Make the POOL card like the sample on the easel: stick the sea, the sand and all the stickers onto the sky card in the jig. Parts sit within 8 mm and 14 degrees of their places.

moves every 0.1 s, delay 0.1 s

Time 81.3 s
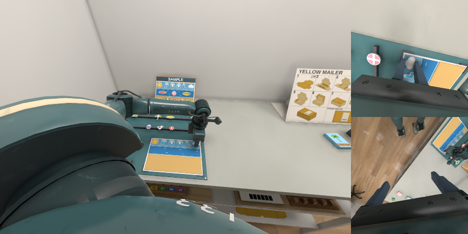C542 R581511281499600500429499570110e582471207 L524633351500600500493500400022e450568342 E545542

hold
hold
L500500500500500500505
hold
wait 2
L500497500
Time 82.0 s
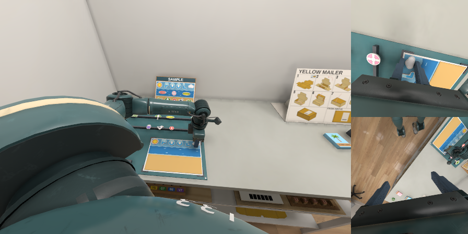C542 R581511281499600500429499570110e582471207 L524633351500600500493500400027e450568342 E545542

L500492500
L500491500500500500485
hold
hold
hold
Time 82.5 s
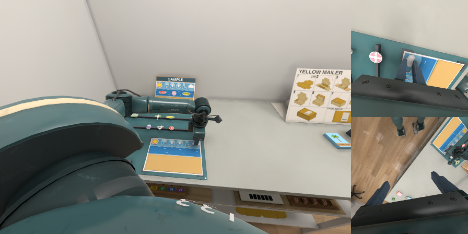C542 R581511281499600500429499570110e582471207 L524631351500600500493500400012e450567343 E545542

L500502500
L500506500
L500509500
L500508500
L500505500
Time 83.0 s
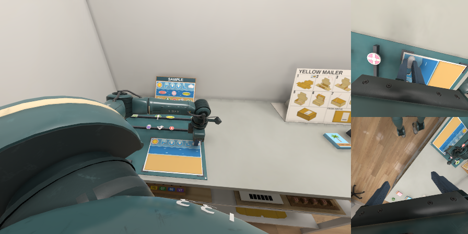C542 R581511281499600500429499570110e582471207 L524633351500600500493500400012e450568342 E545542

L500504500
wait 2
L500497500
L498489501500500500521
L490480504
L479477506
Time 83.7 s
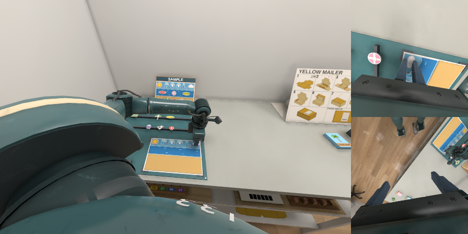C542 R581511281499600500429499570110e582471207 L524631351500600500493500400018e450567343 E545542

L465484510
L455493514
L450498515
L450499514
L450500515
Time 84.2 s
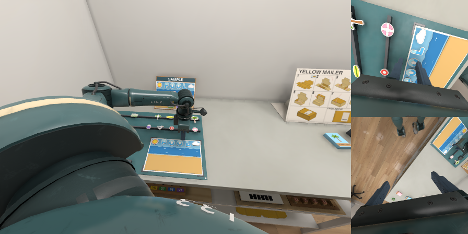C542 R581511281499600500429499570110e582471207 L503624357500600500493500400033e428556340 E545542

L450500515
L449501515
L449501515
L450500515
L450500515
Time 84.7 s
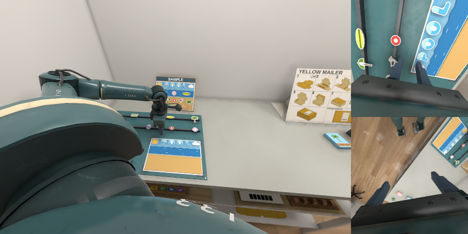C542 R581511281499600500429499570110e582471207 L479625364500600500493500400033e415545333 E545542

L450500515
L450500515
L450500515
L450501515
L452502514
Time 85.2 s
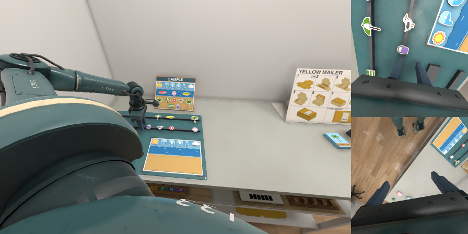C542 R581511281499600500429499570110e582471207 L450624372500600500493500400033e405530325 E545542

L455502513e494492492
L464502511e495498494
L474502508
L485502504
L492501502
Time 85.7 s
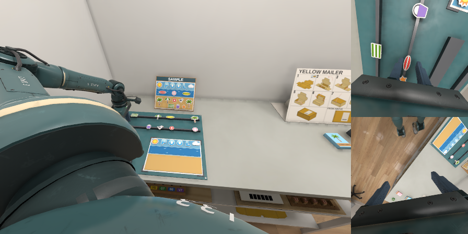C542 R581511281499600500429499570110e582471207 L431625378500600500493500400033e404528322 E545542

L497501501
L498500501
hold
L500500500
hold
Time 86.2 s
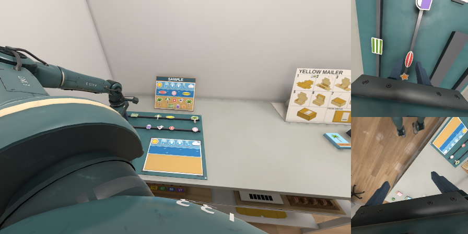C542 R581511281499600500429499570110e582471207 L429626378500600500493500400033e403528322 E545542

hold
L501507501
L502513502500501500500
L501513501
L500508500
L500503500
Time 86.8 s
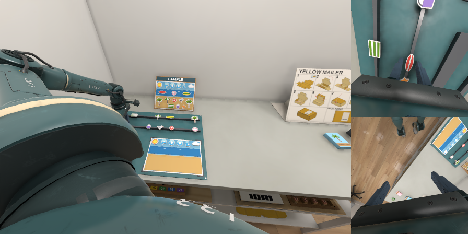C542 R581511281499600500429499570110e582471207 L429630379500600500492500400033e405530324 E545542

hold
hold
L500500500500500500483
hold
hold
hold
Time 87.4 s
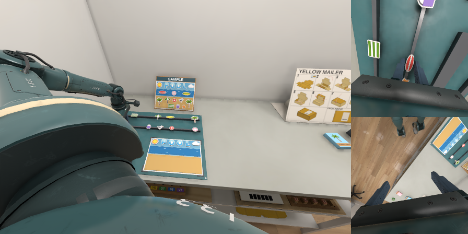C542 R581511281499600500429499570110e582471207 L430630379500600500492500400020e405530324 E545542

L500499500
L500493500
L502486499
L510485492
L521489483
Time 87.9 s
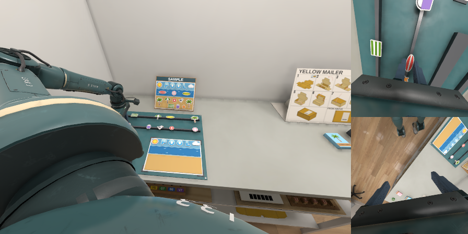C542 R581511281499600500429499570110e582471207 L431626378500600500492500400019e404528322 E545542

L531494475
L536497472
L538499470
L538500470
L538500469
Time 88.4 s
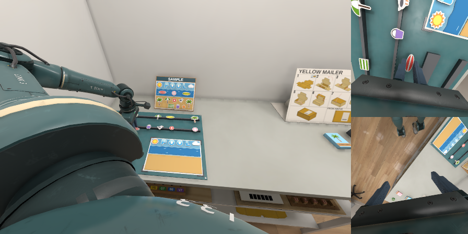C542 R581511281499600500429499570110e582471207 L447624365500600501492500400019e403526322 E545542

L538500469
L538502470
L538504471
L535507472
L531510475
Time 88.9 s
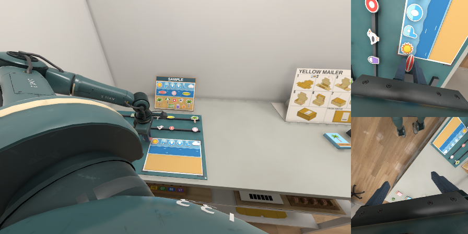C542 R581511281499600500429499570110e582471207 L469626348500600500492500400019e407534327 E545542

L525511479
L519511484
L511512492
L504512497
L500509500
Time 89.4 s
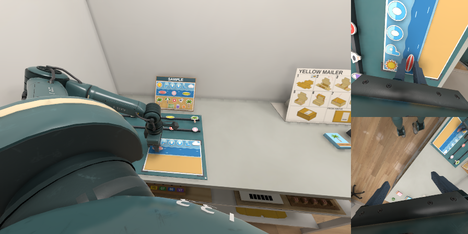C542 R581511281499600500429499570110e582471207 L478632341500600500492500400019e412543331 E545542

L499505500
hold
hold
hold
L500500500500499500505
hold
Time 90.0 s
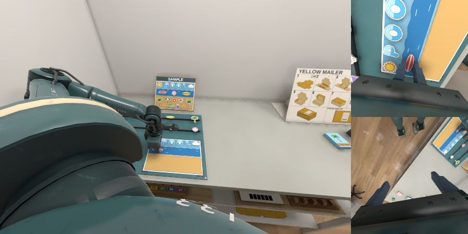C542 R581511281499600500429499570110e582471207 L477633341500600500492500400019e412543331 E545542

hold
hold
L500497500
L500491500
L500489501500501500489
hold
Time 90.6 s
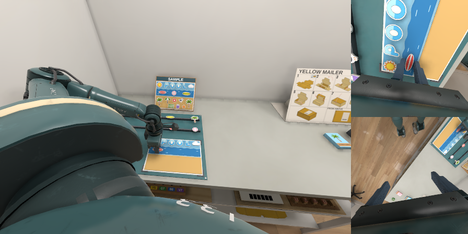C542 R581511281499600500429499570110e582471207 L477631341500600500493500400023e411542331 E545542

hold
hold
L500503499
L500507499
L500508500
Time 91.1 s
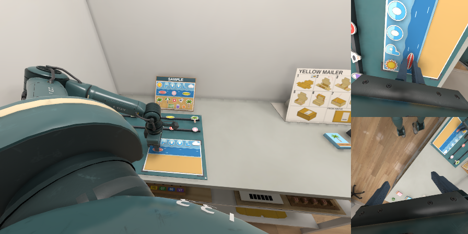C542 R581511281499600500429499570110e582471207 L477631341500600500492500400013e411542331 E545542

L500507501
L500504501
hold
hold
L500496500
L502489501500499500531
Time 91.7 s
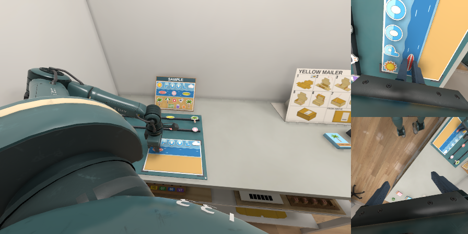C542 R581511281499600500429499570110e582471207 L477632341500600500492500400013e412543331 E545542

L511482507
L521480513500500500500
L533486520500502500500
L541494525500504500500e532528518
L546499527500505500500
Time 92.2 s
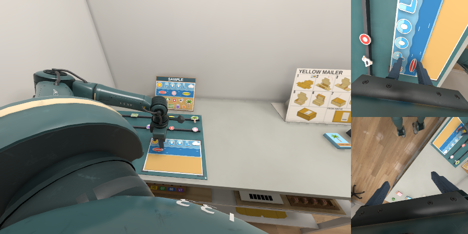C542 R581511281499600500429499570110e582471207 L485625346500600500492500400042e415547334 E545542

L546499528500505500500
L546500527500505500500
L546500528501505499500
L544502527501505499500
L540503524501505500500
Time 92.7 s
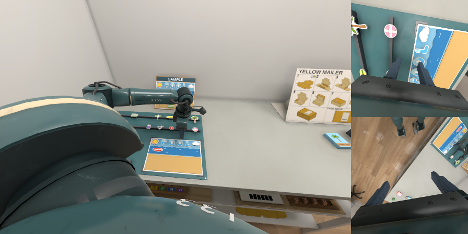C542 R581511281499600500429499570110e582471207 L509625361500600499483499401044e437560342 E545542

L532503519501505500500
L524502514500505500500
L514501509500505500500
L507501505501504499500
L502501502501502499500
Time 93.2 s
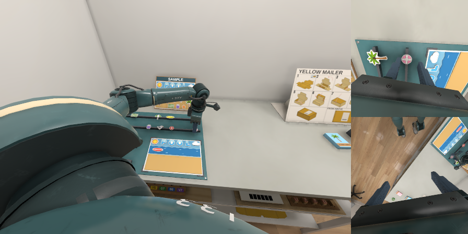C542 R581511281499600500429499570110e582471207 L525626370499600499474499403044e455565344 E545542

hold
L500500501
hold
hold
hold
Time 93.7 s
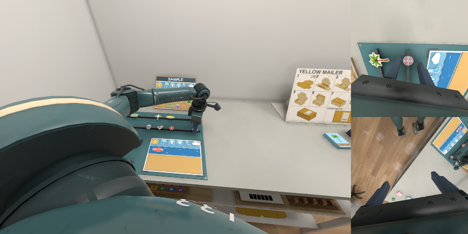C542 R581511281499600500429499570110e582471207 L525626370500600500473500404044e455565344 E545542

L501507501
L502514503
L502513502
L501508501
hold
hold
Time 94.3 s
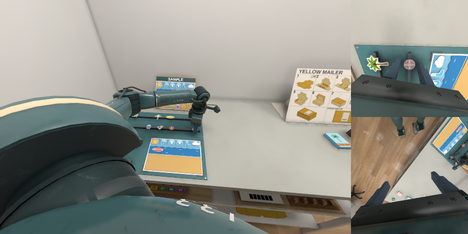C542 R581511281499600500429499570110e582471207 L526631371500600500473500404044e457566344 E545542

hold
L500500500500500500483
hold
hold
hold
hold
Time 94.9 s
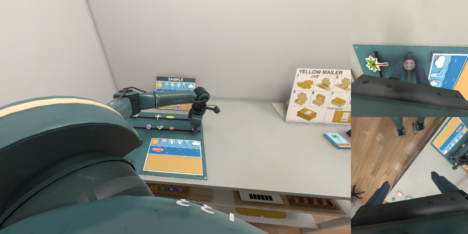C542 R581511281499600500429499570110e582471207 L526631371500600500472500404029e457566344 E545542

hold
L500496500500500500497
L500489500
L495485494
L485486484
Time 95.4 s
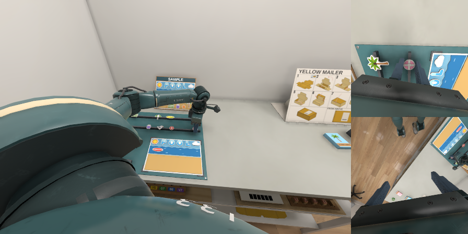C542 R581511281499600500429499570110e582471207 L526628371500600500473500404029e455565344 E545542

L476491474
L469496467
L466500463
L465501462
L466504463
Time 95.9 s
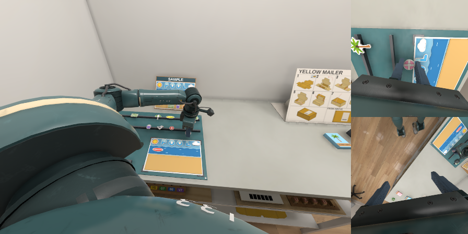C542 R581511281499600500429499570110e582471207 L512625356500600501472501404029e436561341 E545542

L469508466
L474511471
L479512477
L486512485
L494512493
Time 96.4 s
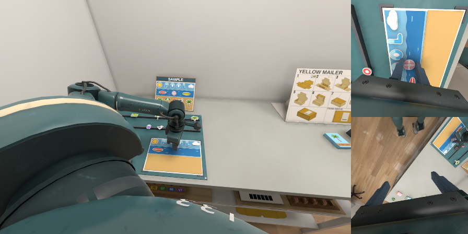C542 R581511281499600500429499570110e582471207 L499629341500600500472501404029e426557338 E545542

L499510498
L500507501
L500504500
hold
hold
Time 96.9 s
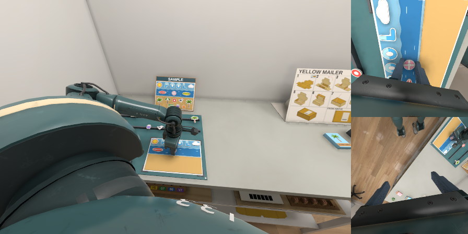C542 R581511281499600500429499570110e582471207 L497633339500600500473500404029e425558337 E545542

hold
L500500500500500500504
hold
hold
hold
L500497500
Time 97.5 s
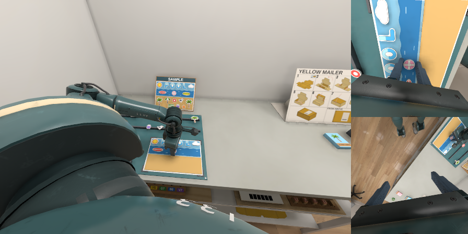C542 R581511281499600500429499570110e582471207 L497633339500600500473500404033e425558337 E545542

L500491500
L500489501500500500482
hold
hold
L500500500
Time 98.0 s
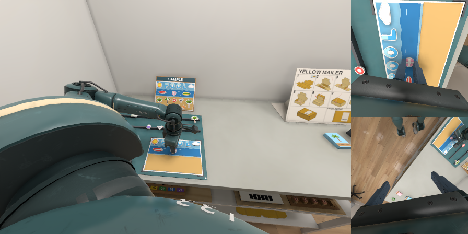C542 R581511281499600500429499570110e582471207 L497630340500600500472500404015e424556337 E545542

L500502500
L500506500
L500509500
L500508500
hold
